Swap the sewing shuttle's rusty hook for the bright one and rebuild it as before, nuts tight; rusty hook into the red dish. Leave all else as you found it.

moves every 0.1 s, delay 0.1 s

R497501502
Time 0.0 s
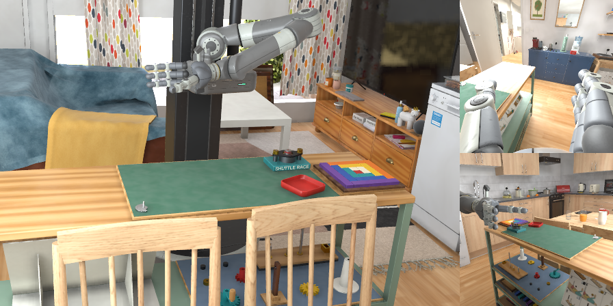C521 R451610701416511448447498585152t500408676i530590678m500590678r470590678e578565800

Ri500503499r500503499
Ri500513494r500513494
Ri500520490r500520490
Ri500528482r500528482
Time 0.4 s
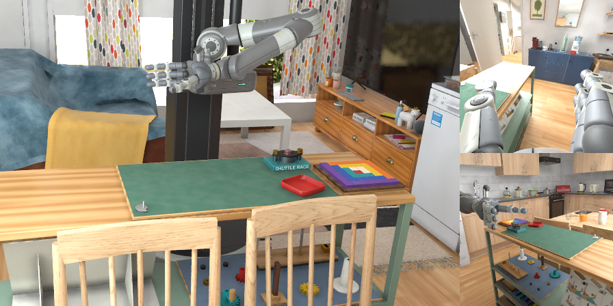C521 R451610701416512448447498585152t500408676i530597675m500590678r470597675e578565800

Ri500522485r500522485
Ri500515489r500515489
Ri500508494r500508494
hold
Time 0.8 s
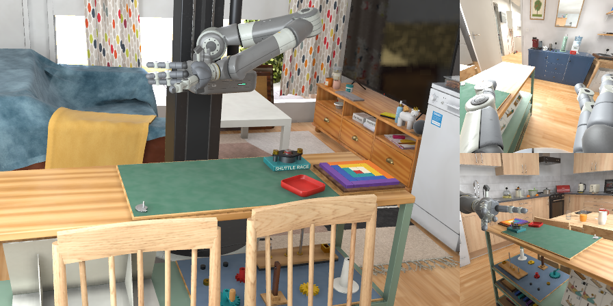C521 R451610701415512448447498585152t500407676i530623659m500590678r470623659e578565800

hold
B500500497
B500500488
B500500475
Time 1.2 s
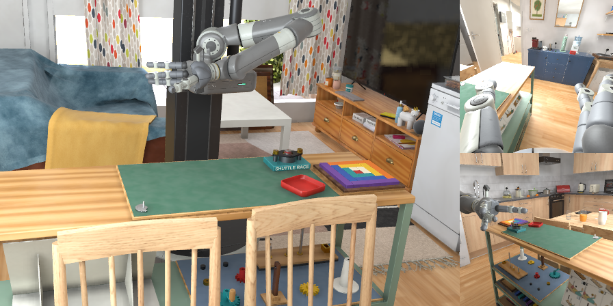C521 R450610701415511448448498585152t500407676i530623658m500590678r470623658e578565799

B500500462
R496501501 B500500452
B500500443
B500500436
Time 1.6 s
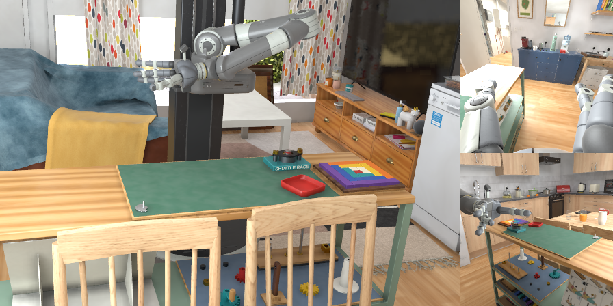C521 R437610705410511457457498590152t500407676i530623658m500590678r470623658e574565789

R497501502 B500500430
B500500426
B500500424
B500500425
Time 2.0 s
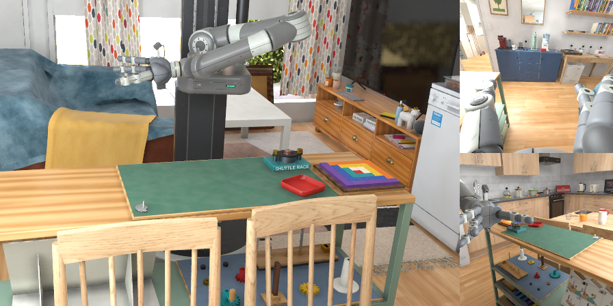C521 R409610718403511480480498598152t500407676i530623658m500590678r470623658e564565770

B500500427
B500499432
B500499438
B500499447
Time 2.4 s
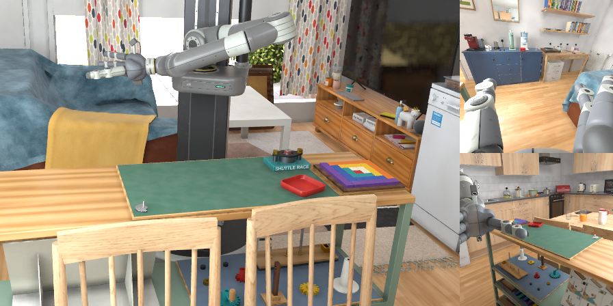C521 R387610736401512502502498600152t500407676i530623658m500590678r470623658e549565752

B499499458
B498500469
R500501503 B499500480
B501500490
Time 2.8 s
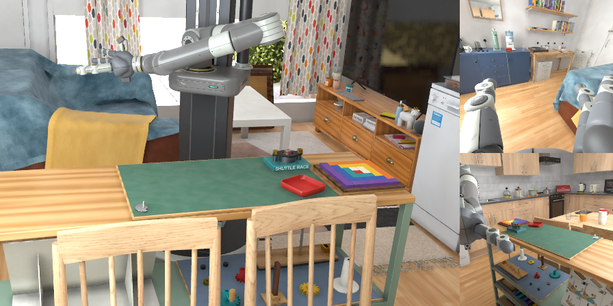C521 R377610748402511514514498599152t500407676i530623658m500590678r470623658e538565743

R499501501 B507499497
B517499498
B530500498
B542500499
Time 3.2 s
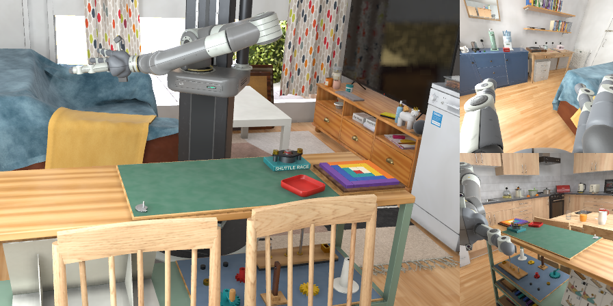C521 R374610746402512515515499599152t500407676i530623658m500590678r470623658e535565739

B551500496
B557499495
B561499494
B562500495
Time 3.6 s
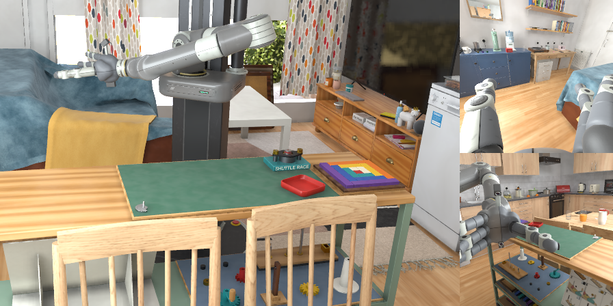C521 R367610725402512517517498598152t500407676i530623658m500590678r470623658e529565717

B559500495
B554500493
R499501504 B547500494
B537500496
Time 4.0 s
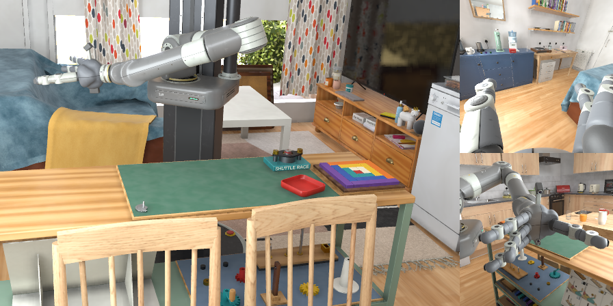C521 R358610702403512519519498598152t500407676i530623658m500590678r470623658e520565691

B525500497
B512500498
hold
hold
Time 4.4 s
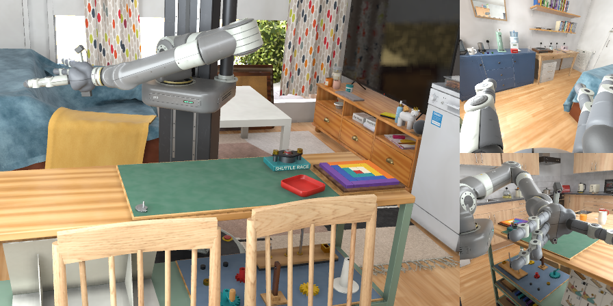C521 R356610693403511520520498598152t500407676i530623658m500590678r470623658e516565679

hold
hold
hold
hold
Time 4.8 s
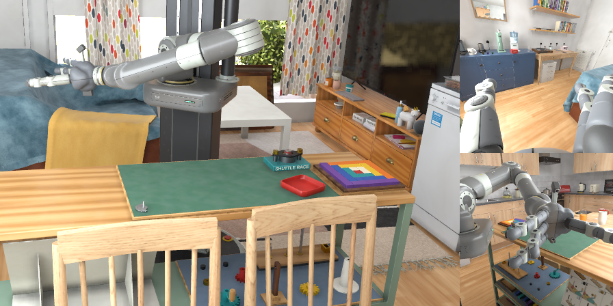C521 R357609694403511520520498598152t500407676i530623658m500590678r470623658e516565679

hold
R492504502t500502500m500499500
R492504503t500510500m500490500
Rt500512500m500488500
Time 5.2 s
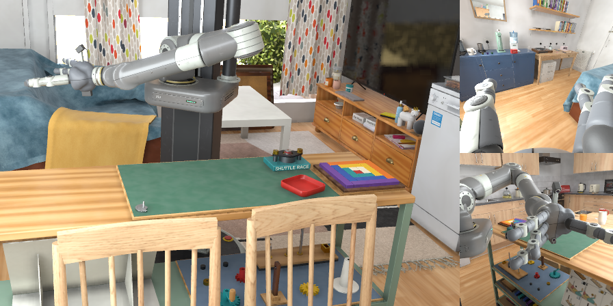C521 R356610694403511520520498598152t500409676i530623658m500589678r470623658e514566677

Rt500511499m500489499
Rt500509499m500490499
R497501504t500507500m500489500
Rt500507500m500488500
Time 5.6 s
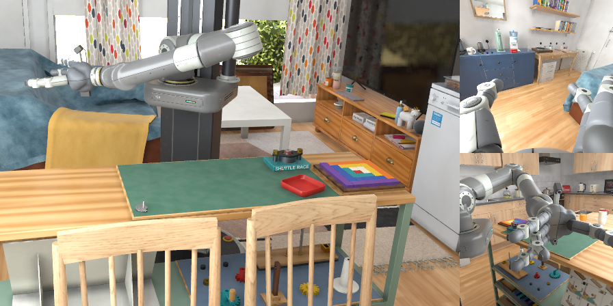C521 R355610694403512520520498598128t500422676i530623658m500574678r470623658e513567677

Rt500506500m500488500
R500500504500500500500t500507500m500488500
Rt500507500m500488500
Rt500508499m500495500
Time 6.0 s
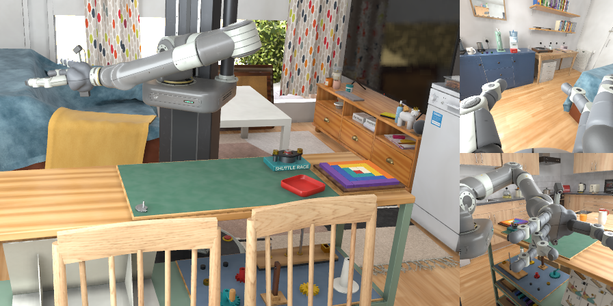C521 R354610694403512520520498598107t500429676i530623658m500560678r470623658e514566678

Rt500509500m500495500
Rt500509500
Rt500509500
R497502503t500502500i500501499m500492500r500501499
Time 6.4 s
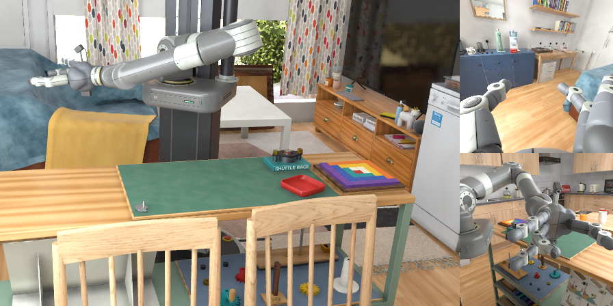C521 R355610694403512520520498598094t500437676i530623658m500554678r470623658e515565679

R496503503498500500500t500499500m500499500
R496503504496501500500t500502500m500501500
R496503505494501500500t500504500i500502498r500502498
R496503505492502500500t500505500i500502498m500494500r500502498
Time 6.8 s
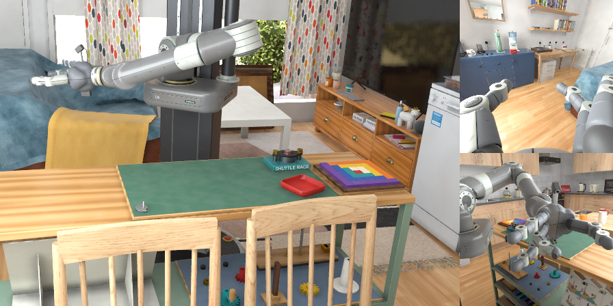C521 R355610694403512521521501598088t500440676i530623659m500551678r470623659e514565678

R497504506489503501500t500512500i500498501m500481498r500498501
R497505507487504501500t500500499i500502498m500501500r500502498
R498504507485504501500t500500499i500505496r500505496
R499504508483505501500t500497500i500505496r500505496
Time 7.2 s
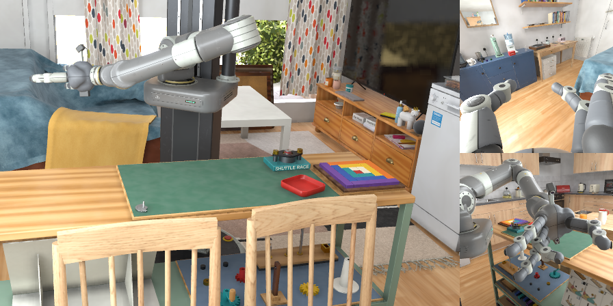C521 R355611696404515523526520595074t500447676i530619662m500544678r470619662e512562677

R499505509481506502500i500505496r500505496
R500506510479508502500
R502507510477509502500
R502507511475510503500
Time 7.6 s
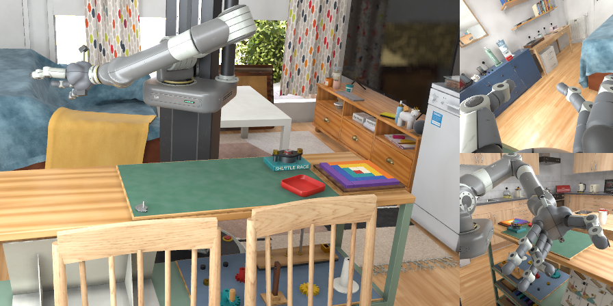C521 R355613698406520527534544583084t500445676i530624657m500552678r470624657e509555679

R503508511474511503500
R505509511472512503500
R506510511471514503500e480475504
R505512511470516503500e477474504
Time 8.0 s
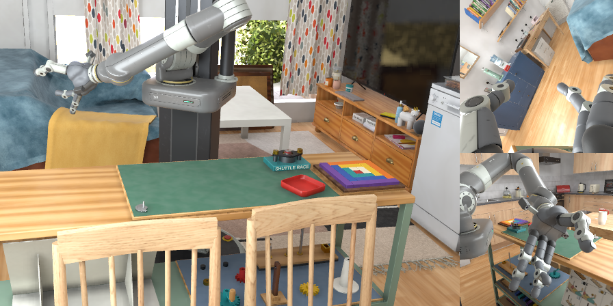C521 R357617703411530534544577547084t500445676i530623658m500552678r470623658e505546682

R505514510468518503500e475474505
R506515509467520503500e474473507
R508516508467521503500e474473509
R510517506467523503500e475474511
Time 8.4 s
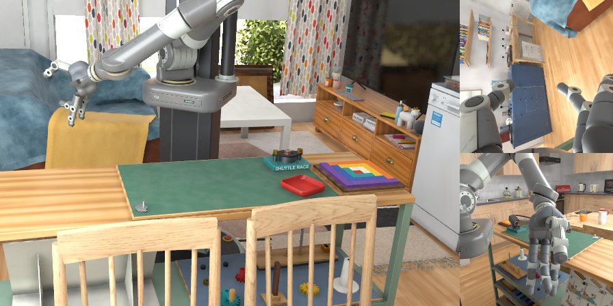C521 R360622706418543539546589499084t500445676i530623658m500552678r470623658e498536685

R512517504466525502500e474475512
R515517502466527502500e474475514
R518517500466529501500e473476514
R519517497466531501500e472477515
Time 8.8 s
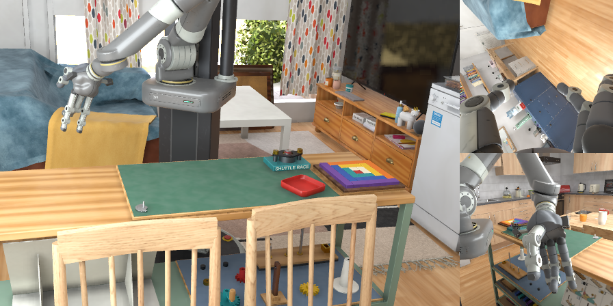C521 R367631707434563540526570433084t500445676i530623658m500552678r470623658e490524692

R519516492466533500500e471479516
R520515488467535498500
R521512485467537497500
R523509483469538496500
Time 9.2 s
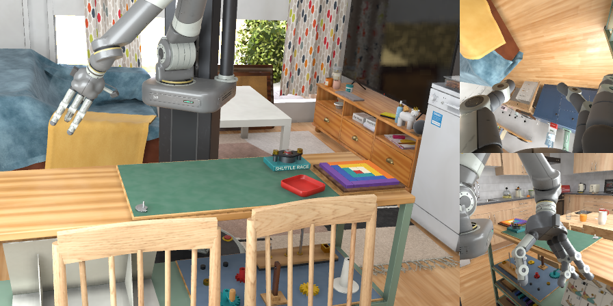C521 R375638703451581533488531406084t500445676i530623658m500552678r470623658e480514702

R525506481471538494500e475484520
R526503481474537493500e475485523
R528500485479535492500e479488522
R531498490483532491500e482490521
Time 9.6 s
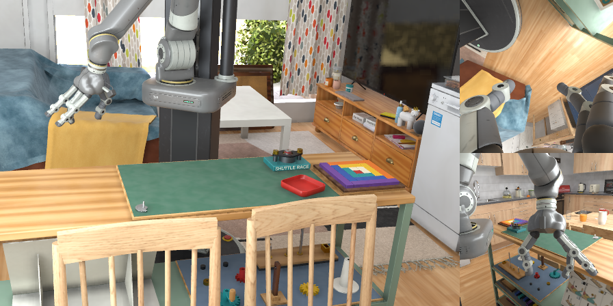C521 R388642693476596514431493428084t500445676i530623658m500552678r470623658e470505715

R533497494488529490500e485492519
R534496498492527490500e486494518
R535495500494526489500e486495518
R542494499495525487500e486496518
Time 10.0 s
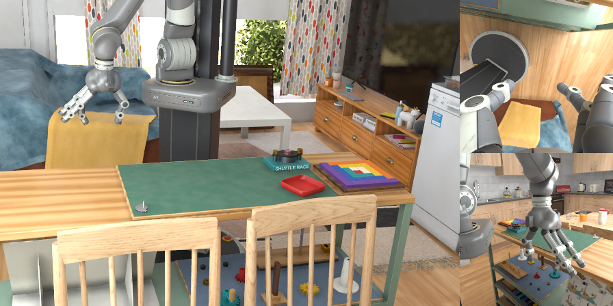C521 R403641690495600505406496466084t500445676i530623658m500552678r470623658e462499730

R557494488495520484500e490498512
R566494474494505485500e502501494
R563496466493490488500e516503474
R558499465492481490500
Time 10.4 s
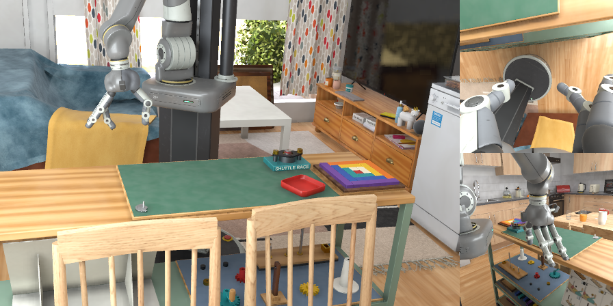C521 R425640683514599497402514486084t500445676i530623658m500552678r470623658e454497742

R555500469491479491500
R556501472490479491500
R557501475490480491500
R557500478490481491500
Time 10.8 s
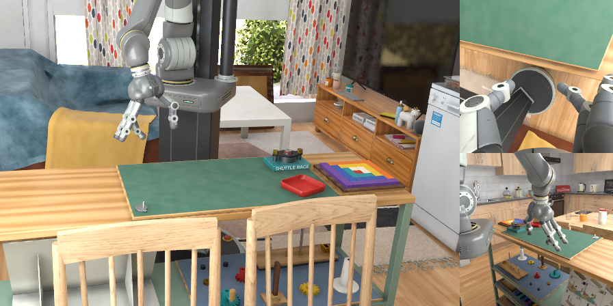C521 R453640667531595492415523452084t500445676i530623658m500552678r470623658e460498735

R557500482489482491500
R556499485489483491500
R556499487490484491500e512508473
R555499490490485491500e511508473
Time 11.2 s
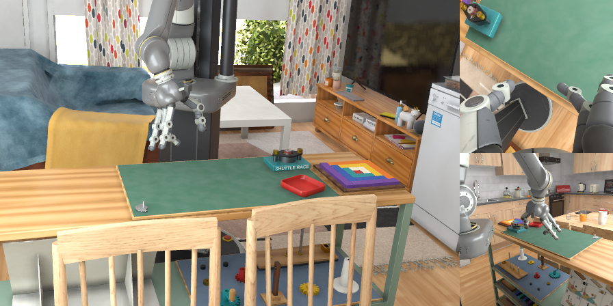C521 R476639659543589489432525431084t500445676i530623658m500552678r470623658e464499730

R552499493490486492500e511508474
R550498495491487492500e511508475
R548498497491488491500e510509476
R545497498491489491500e509509477
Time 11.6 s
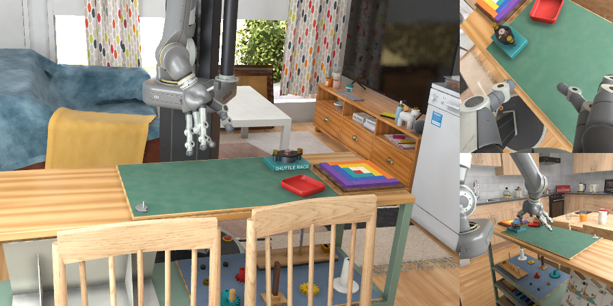C521 R500638656556582489452521415084t500445676i530623658m500552678r470623658e467501726

R542497500491490492500e509508478
R538496501492490492500e509508479
R534496501493491493500e508508480
R531496502493493493500e508508482
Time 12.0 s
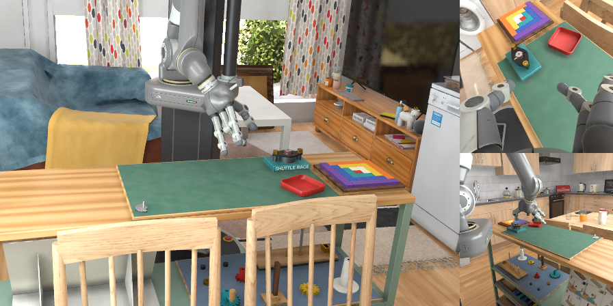C521 R521635656567574489468515406084t500445676i530623658m500552678r470623658e469502722

R527496503493494493500e508507483
R523495504494494493500e508507484
R521495503495495494500e508507486
R518495503495496495500e509507487
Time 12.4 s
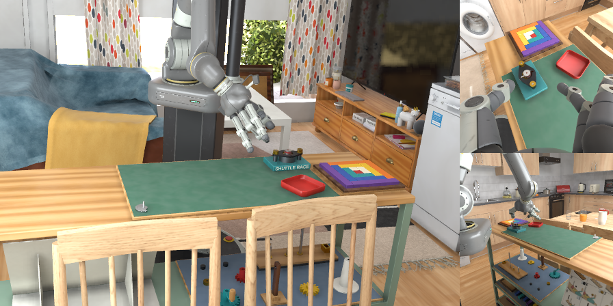C521 R538633657575565490481507402084t500445676i530623658m500552678r470623658e470503719

R515495504496496495500e510506488
R512495503497497496500e510506488
R511496502497498497500
R511497504497498497500
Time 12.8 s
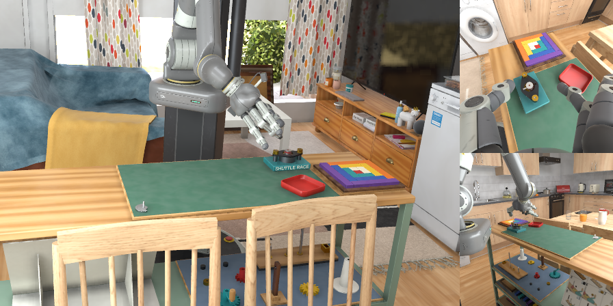C521 R545630658579561490485503401084t500445676i530623658m500552678r470623658e470504717

R508499504498498498500
R505500502499499498500
R502499501499499499500
R499500501
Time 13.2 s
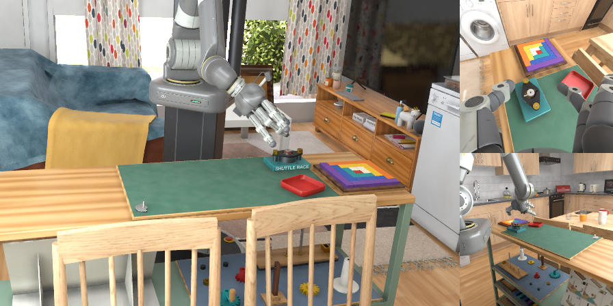C521 R550629659581558490488500401084t500445676i530623658m500552678r470623658e471504716

hold
hold
hold
hold
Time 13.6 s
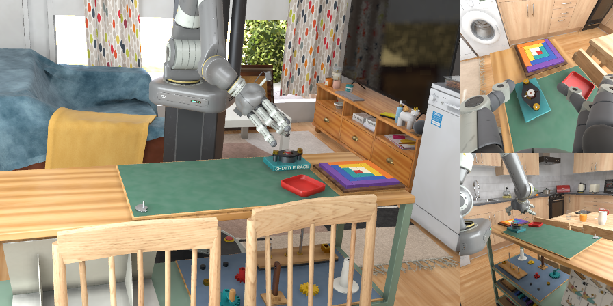C521 R550629659581558491488500401084t500445676i530623658m500552678r470623658e471504717

hold
R496501501
hold
R497501500
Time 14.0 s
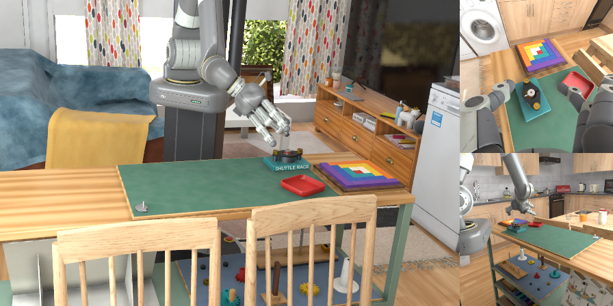C521 R549629660581558491488500401084t500445676i530623658m500552678r470623658e471504717

hold
hold
R498501501499499501500
R499502501498498504500
